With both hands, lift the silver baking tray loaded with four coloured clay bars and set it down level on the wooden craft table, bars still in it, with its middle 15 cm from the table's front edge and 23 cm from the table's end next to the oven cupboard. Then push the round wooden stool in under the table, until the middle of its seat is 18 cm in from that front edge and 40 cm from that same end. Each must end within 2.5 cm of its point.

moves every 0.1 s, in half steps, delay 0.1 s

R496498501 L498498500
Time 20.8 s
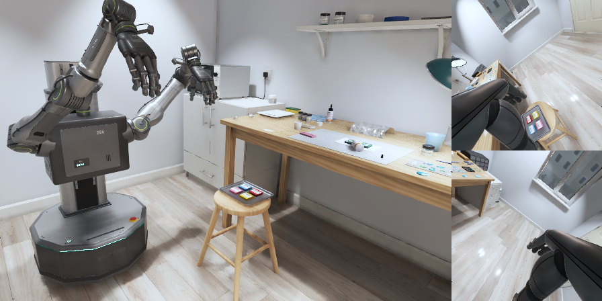C518 R446532472500600500566500424114t518487647i525624648m505625649r485625645l467623622e374542502 L475558606500600500435500576114t518513647i525376648m505376649r485375645l467377622e440539702

R496496501 L498494500
R496488501e500488502 L498488500e504490499
R496476501e500478502 L496476501e504480499
R496462501e502464500 L496462501e506466499
R496450501e500452502 L496450501e504452499
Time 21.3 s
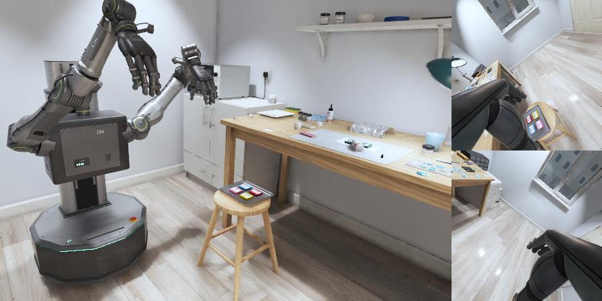C518 R446530472500600500566500424114t518487647i525624648m505625649r485625645l467623622e374539502 L475557606500600500435500576114t518513647i525376648m505376649r485375645l467377622e440537702

R496438501e498434509 L498436500e495438497
R496428501e495422515 L498428500e487428496
R496426501e493420516 L498426500e487426494
R496430501e496426511 L496430501e493430497
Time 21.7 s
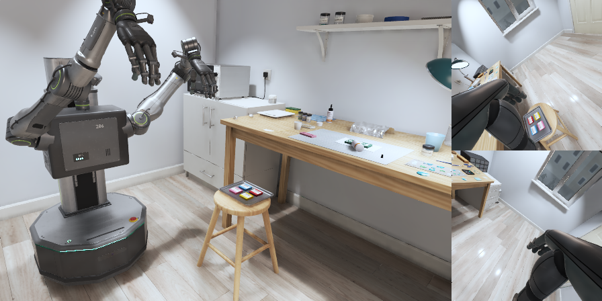C518 R446521472500600500566500424114t518487647i525624648m505625649r485625645l467623622e373528503 L475548606500600500434500576114t518513647i525376648m505376649r485375645l467377622e438527702

R498436498e499436504 L496434499e500436498
R498438498e502440502 L498438498e504440499
R496436501e500438502 L498436500e504440499
R496438501e502442500 L498438500e506442499
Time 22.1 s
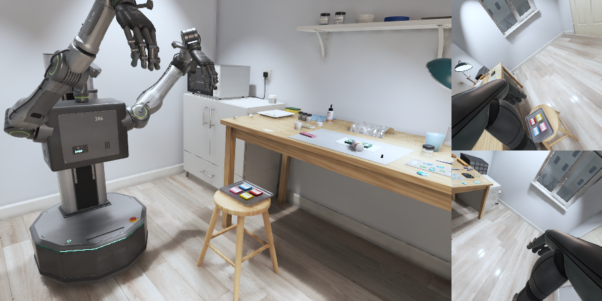C518 R446511472500600500566500424114t518487647i525624648m505625649r485625645l467623622e373518503 L475538606500600500434500576114t518513647i525376648m505376649r485375645l467377622e438517701

R496438501e502440502 L496436501e504440499
R496436501e500438502 L496436501e504440499
R496436501e501436504 L496436501e502438498
R496438501e502440502 L496438501e504442499
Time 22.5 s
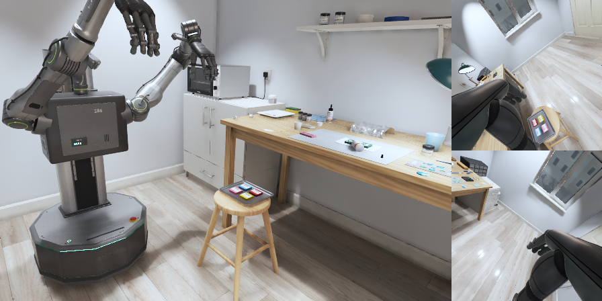C518 R446502472500600500566500424114t518487647i525624648m505625649r485625645l467623622e373509503 L475528606500600500434500576114t518513647i525376648m505376649r485375645l467377622e438508702

R496438501e502442502 L496438501e506442499
R496438501e500438502 L498436500e504438497
R496438501e500438502 L498436500e504440497
R496438501e501438504 L498436500e502438498
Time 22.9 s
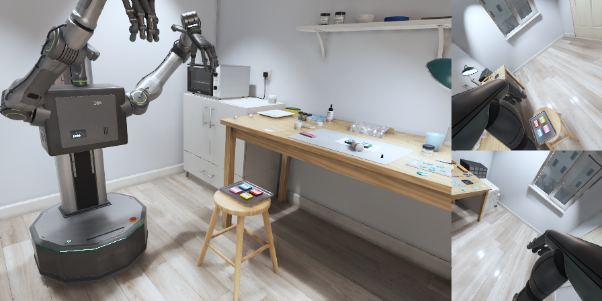C518 R446492472500600500566500424114t518487647i525624648m505625649r485625645l467623622e373500503 L475519606500600500435500576114t518513647i525376648m505376649r485375645l467377622e438499702

R496438501e500440502 L496438501e504440499
R496438501e502440502 L496438501e504442499
R496438501e500440502 L496438501e504440499
R496442501e502444500 L496440501e508444498
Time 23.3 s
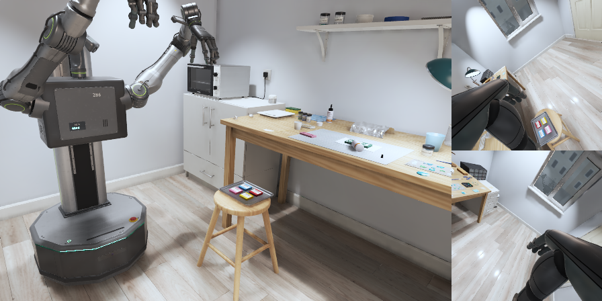C518 R446484472500600500566500424114t518487647i525624648m505625649r485625645l467623622e373493503 L475511606500600500434500576114t518513647i525376648m505376649r485375645l467377622e438492702

R496448501e507456493 L496448501e516452501
R496460501e508468490 L498458498e520464500
R496474501 L498472498
hold
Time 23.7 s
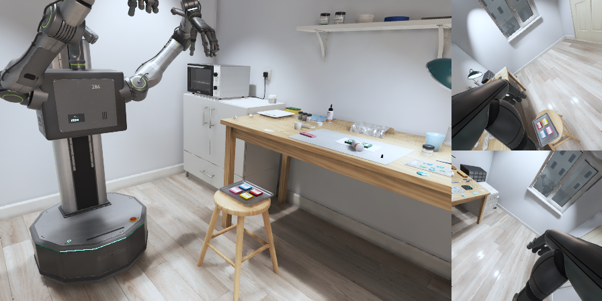C518 R446476472500600500566500424114t518487647i525624648m505625649r485625645l467623622e374485502 L475503606500600500435500576114t518513647i525376648m505376649r485375645l467377622e440483702

hold
hold
hold
hold
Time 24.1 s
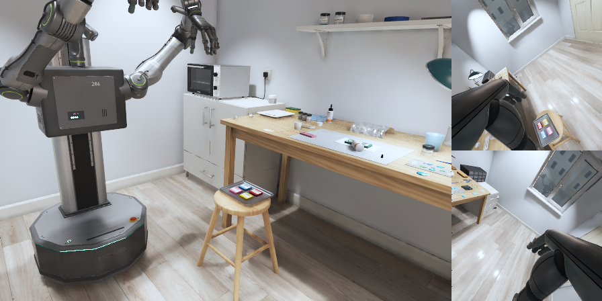C518 R446475472500600500566500424114t518487647i525624648m505625649r485625645l467623622e374485502 L475502606500600500435500576114t518513647i525376648m505376649r485375645l467377622e440483702

hold
R502510498506502499500 L514508497500506500500
R509524496514504497500 L529520492500512500500
R521544494522506496500 L554536485498522502500
R531562492529508494500 L573552477498528502500
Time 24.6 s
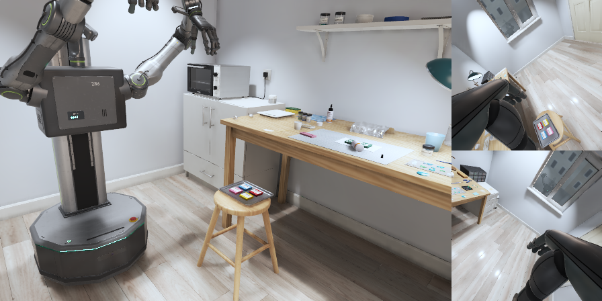C518 R447476472500600503565502424114t518487647i525624648m505625649r485625645l467623622e374485501 L477503605500600500437500578114t518513647i525376648m505376649r485375645l467377622e445486701

R537580491537510493500 L588568470496534503500
R539590492543512489500 L593580465496536501500
R535588493541512490500 L585580467496534501500e603602463
R529580494537510493500 L573576469498528500500e590602462
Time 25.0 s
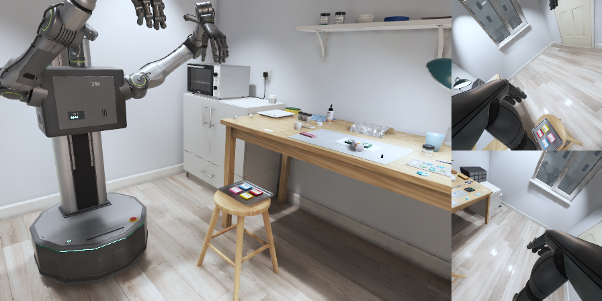C518 R453488472504597522561515422114t518487647i525624648m505625649r485625645l467623622e375493496 L490513601498600498451500587114t518513647i525376648m505376649r485375645l467377622e464502696

R524570497533508493500 L560568472498524498500e576592462
R520572500533510493500 L557574470498524498500e575600459
R527586501539512492500 L565588467498526498500e574612453
R531602500543514491500 L571608459498528498500
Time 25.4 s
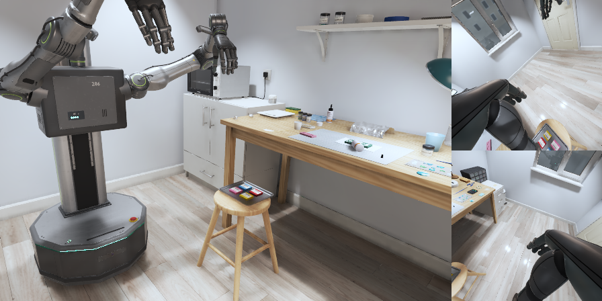C518 R458499472509592539558527423114t518487647i525624648m505625649r485625645l467623622e377502491 L501524596497600497464501593114t518513647i525376648m505376649r485375645l467377622e474515691

R535614499547516491500 L573620455498530498500
R533616502549516490500 L568626452498530498500
R529618504551516492500 L562630451498530498500
R525618505551516492500 L553632451498528498500
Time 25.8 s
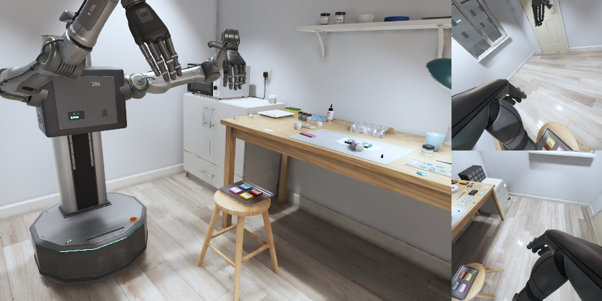C518 R464516473517580558553542427114t518487647i525624648m505625649r485625645l467623622e378519483 L512543590497600497479503598114t518513647i525376648m505376649r485375645l467377622e484535683

R524620506551518492500 L548636452498528498500
R524620506549518492500 L542640453497526496500
R522622506549518492500 L535642452497526496500
R522622508549518492500 L528642454499526496500
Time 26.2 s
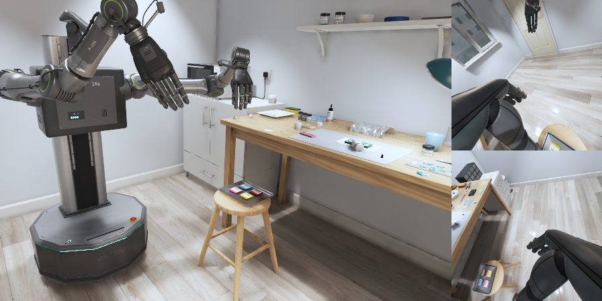C518 R469533475526561575549559435114t518487647i525624648m505625649r485625645l467623622e377539478 L520563582496600496493504600114t518513647i525376648m505376649r485375645l467377622e489555673

R520624510549518492500 L522644455499526496500
R520624510550520494500 L516646456501524496500
R518626509550520494500 L510646457501524496500
R516626509550520494500 L502646459501524496500
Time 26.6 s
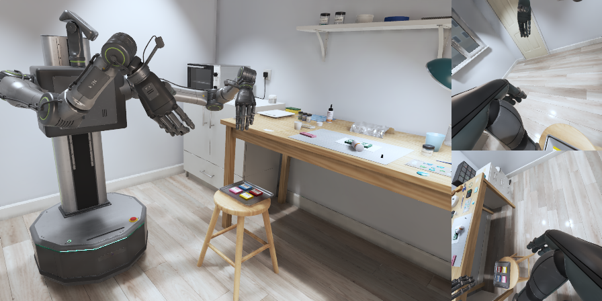C518 R473551477535540585545572448114t518487647i525624648m505625649r485625645l467623622e375559477 L524586576497600496507504600114t518513647i525376648m505376649r485375645l467377622e490573664

R516628509550520494500 L497648462501524496500
R514630509550520494500 L491648463503526495500
R514630509550520494500 L485650466503526495500
R512632510550520494500 L480650469505526495500
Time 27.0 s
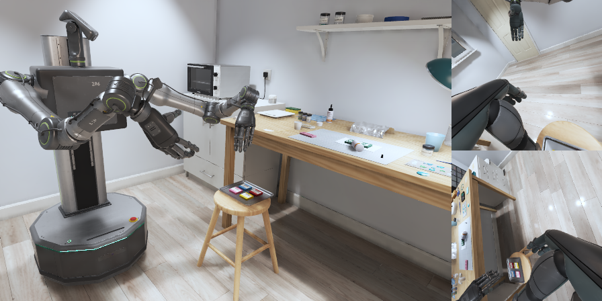C518 R476567478544519588543582461114t518487647i525624648m505625649r485625645l467623622e372573478 L525605570498600497518503598114t518513647i525376648m505376649r485375645l467377622e487585658

R512632510548522497500 L474650473505526497500
R512634508548522497500 L471648475505526495500
R510636508548522497500 L465646478505528495500
R510636508548522497500 L460646483505528495500
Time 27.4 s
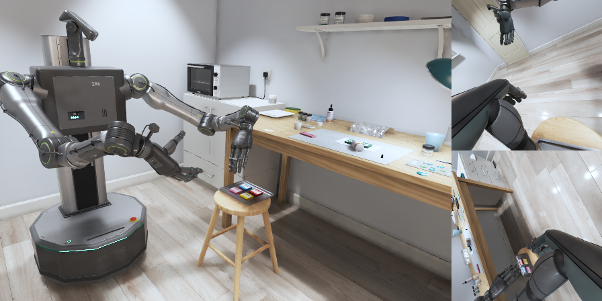C518 R479589479554493584542589481114t518487647i525624648m505625649r485625645l467623622e366593484 L521631565500600500533500594114t518513647i525376648m505375649r485375645l467377622e481603648

R510636508546522497500 L456644486507530496500
R507628507545520499500 L455634491507528496500
R505616507540518498500 L456620496507526496500
R503598504533516500500 L461598500505522497500
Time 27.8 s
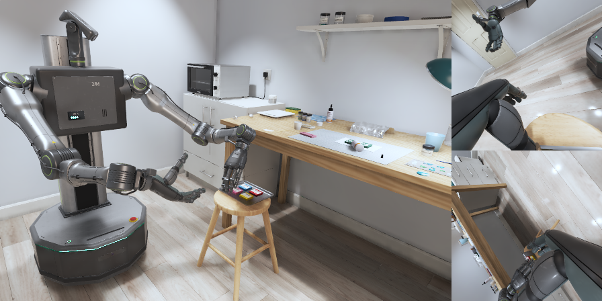C518 R482608480562472573542591499114t518487647i525624648m505625649r485625645l467623622e364603489 L515653564502600503547496588114t518513647i525376648m505375649r485375645l467377622e473615641

R501576504524512499500 L467576500504518497500
R501554504516510501500 L478550500502512498500
R498530502510506500500 L486528501
R498512502 L492512502502504500500
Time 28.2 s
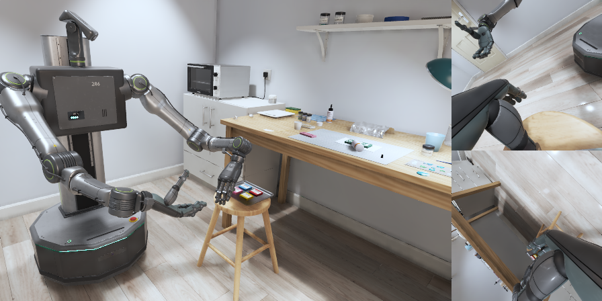C518 R482620480567463565542590508114t518487647i525624648m505625649r485625645l467623622e363605491 L511665564504600505555494584114t518513647i525376648m505375649r485375645l467377622e469620639

hold
hold
L498498500500500500500
hold
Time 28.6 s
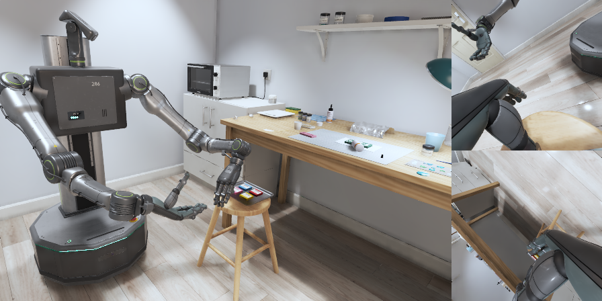C518 R483621480567462564542590509114t518487647i525624648m505625649r485625645l467623622e363605492 L511666564504600506556493583114t518513647i525376648m505375649r485375645l467377622e469620638

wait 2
R495494503 L498494500
hold
R495494503
hold
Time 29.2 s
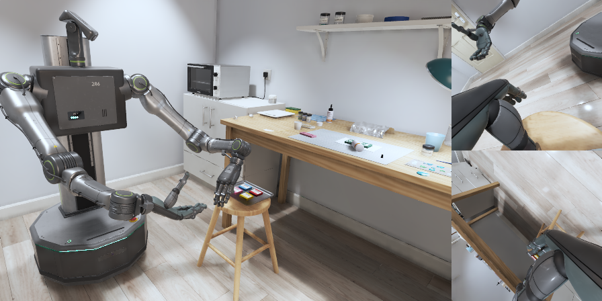C518 R482621480567462564542590509114t518487647i525624648m505625649r485625645l467623622e363606492 L510666564504600506555493583114t518513647i525376648m505375649r485375645l467377622e469620639

R496496501
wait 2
L498498502
L501500504
L503504505
L507506507
L507506507
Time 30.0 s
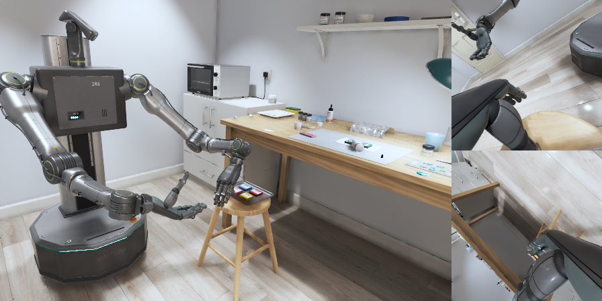C518 R482620480567462564542590509114t518487647i525624648m505625649r485625645l467623622e363606492 L511667564504600506556493583114t518513647i525376648m505375649r485375645l467377622e469620639

L509506506
L508506509
L508506509
L508506509
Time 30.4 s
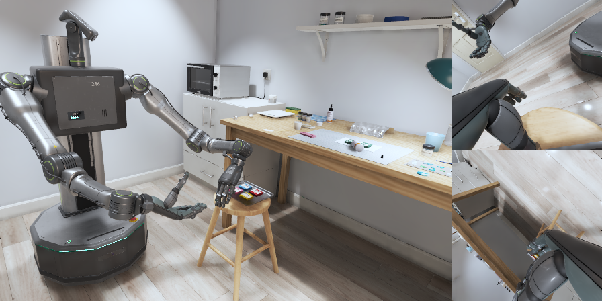C518 R482620480567462564542590509114t518487647i525624648m505625649r485625645l467623622e363606492 L512668565503600506556493583114t518513647i525376648m505375649r485375645l467377622e469619639

L507506507
L509506506
L509506506
L510508508
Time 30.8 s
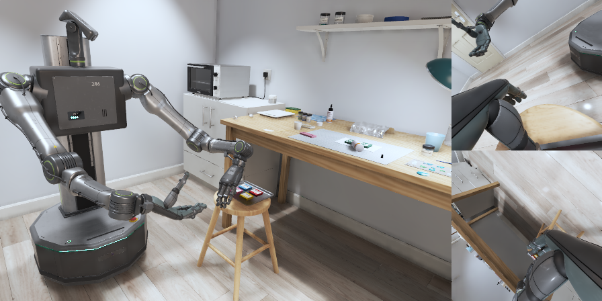C518 R482620480567462564542590509114t518487647i525624648m505625649r485625645l467623622e363606492 L514669566503600506555493583114t518513647i525376648m505375649r485375645l467377622e470619639

L507508507500498498500
L507508507
L505510507
L505510505
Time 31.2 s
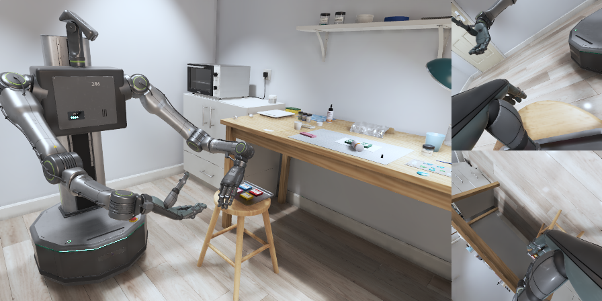C518 R482620480567462564542590509114t518487647i525624648m505625649r485625645l467623622e363606492 L515671567504600505555493583114t518513647i525376648m505375649r485375645l467377622e470619639

L503512504
L500512502
L500512502
L500512502
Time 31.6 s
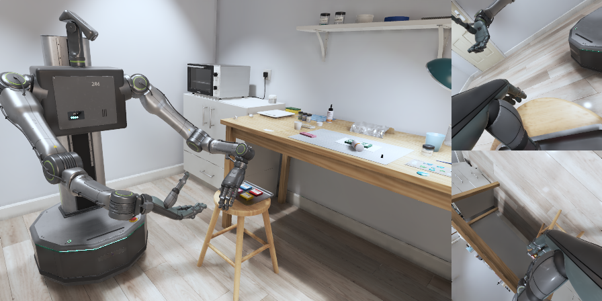C518 R482621480567462564542590509114t518487647i525624648m505625649r485625645l467623622e363606492 L516673568504600505555493583114t518513647i525376648m505375649r485375645l467377622e470619639

L500514502
L498496500
hold
hold
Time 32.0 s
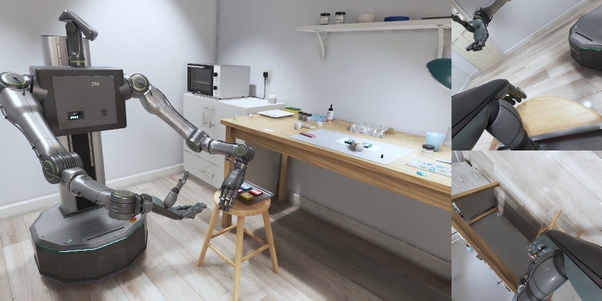C518 R482620480567462564542590509114t518487647i525624648m505625649r485625645l467623622e363606492 L516674568505600506555492583114t518514647i525376648m505375649r485375645l467377622e469619638

hold
hold
Lt500499500
L498498500
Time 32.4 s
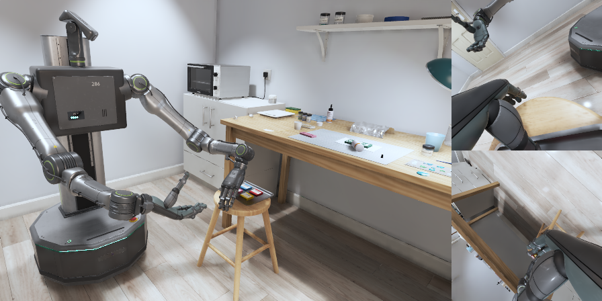C518 R482620480567462564542590509114t518487647i525624648m505625649r485625645l467623622e363606492 L516673568504600506555493583114t518513647i525376648m505375649r485375645l467377622e469619639

L493496495
L484496489
L469496476
L454496464t500499501
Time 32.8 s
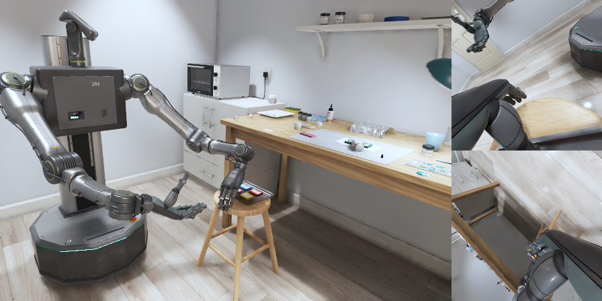C518 R482620480567462564542590509114t518487647i525624648m505625649r485625645l467623622e363606492 L515673567504600506555493583114t518513647i525376648m505375649r485375645l467377622e469620639

L441496450
L431496440
L423496432t501496501
L417498429t501496501
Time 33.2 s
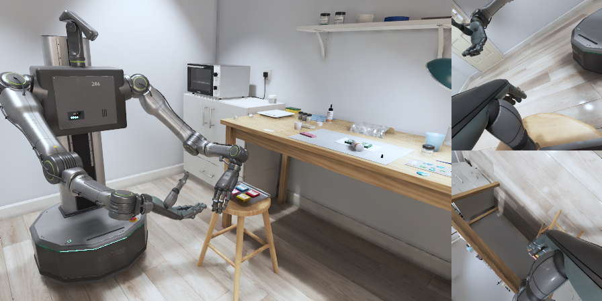C518 R482620480567462564542590509114t518487647i525624648m505625649r485625645l467623622e363606492 L506673559504600506555493583114t517515646i525376648m505375649r485375645l467377622e464625635

L417498429
L419498432t501496502
L427498439
L437496447t501498501
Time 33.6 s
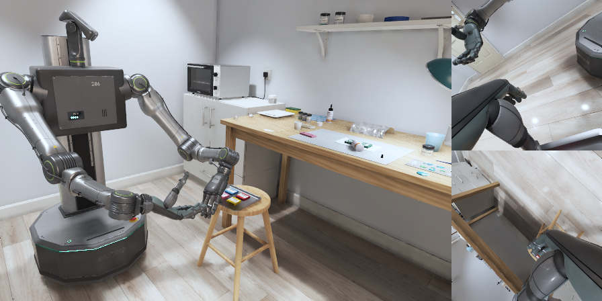C518 R482620480567462564542590509114t518487647i525624648m505625649r485625645l467623622e363606492 L494673548505600506555493583114t518512647i525376648m505375649r485375645l467377622e458631628

L451496461
L468494474
L483484487
L495472495t500499500
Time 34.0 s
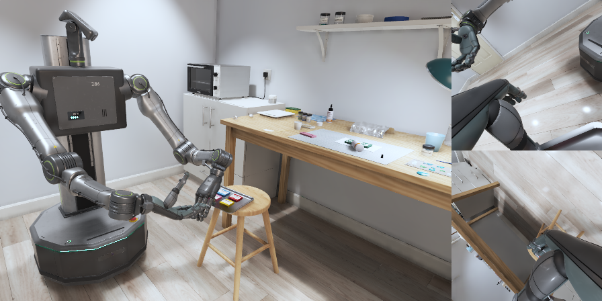C518 R482620480567462564542590509114t518487647i525624648m505625649r485625645l467623622e363606492 L488673543504600506555493583114t518512647i525376648m505375649r485375645l467377622e454633624

L498470498
hold
Lt500502500
hold
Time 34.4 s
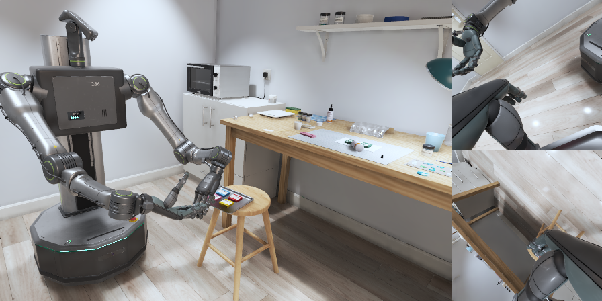C518 R482620480567462564542590509114t518487647i525624648m505625649r485625645l467623622e363606492 L488670543504600505555493583114t518511647i525376648m505375649r485375645l467377622e455632624

hold
hold
L500498502505500497500t499496501i500502501m500502500r500502500l500501501
L501500504509500494500t499493501i500505501m500505500r500505500l500503502
L501500506515502491500t499492501
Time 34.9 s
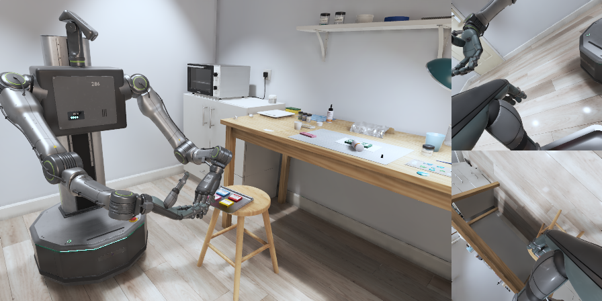C518 R482620480567462564542590509114t518487647i525624648m505625649r485625645l467623622e363606492 L488670543505600507555491583113t518509648i525379649m505378649r485377645l467378623e455632623

L501502506518502486500i500505500m500505500r500505500
L502502508523502483500t500496500i500504500m500505500r500505500l500504502
L502502508525502481500t500497500i500504500m500505500r500505500l500504502
L504502509529502480500t500497500i500504500m500505500r500505500l500504502
